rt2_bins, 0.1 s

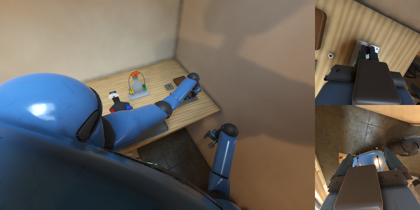R 490 -148 772, 5 1 -100, -17 -99 -2, 94. L 760 107 843, 37 -15 -92, -37 -93 0, 15. Camera 92 38 1545, 49 30 -82, 53 -85 0

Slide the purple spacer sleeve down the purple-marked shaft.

0 128 128 128 128 128 128 0 128 128 126 128 128 128 255
